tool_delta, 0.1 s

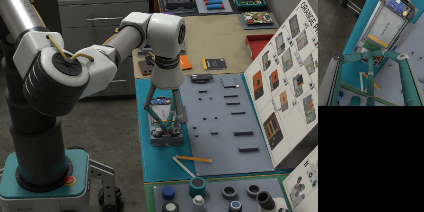R 18 924 1080, 0 100 0, 100 0 9, 3, tips 0 -6 199, 9 4 199, -8 4 199. Base. Camera 958, 0 62 78, 100 0 0

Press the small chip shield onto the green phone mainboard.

R500499499500500500510t500492500i503503500m497503500 B500500500
